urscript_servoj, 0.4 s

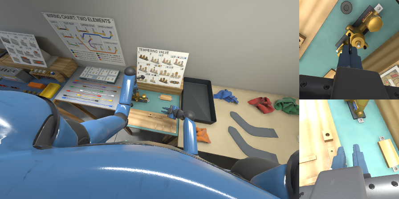R joints -5 -11 108 44 -70 -89, 443 -40 130, 36 69 -63, 93 -17 34, 18. L joints 2 20 93 0 -113 118, 546 227 177, 0 0 -100, 87 49 0, 4. Torso joints 758. Base. Head 11 60. Camera 96 13 882, 49 9 -87, 19 -98 0
servoj([-0.0810, -0.1990, 1.8778, 0.7704, -1.2230, -1.5615]) # right
rq_move(207) # right
servoj([0.0265, 0.3532, 1.6207, 0.0040, -1.9758, 2.0603]) # left
rq_move(244) # left
set_torso([0.758])
set_base([0.000, 0.000, 0.0000])
set_head([0.1883, 1.0503])

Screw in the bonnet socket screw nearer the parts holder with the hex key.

servoj([0.0279, 0.3459, 1.6065, 0.0041, -1.9538, 2.0628]) # left
rq_move(254) # left
set_head([0.1865, 1.0500])
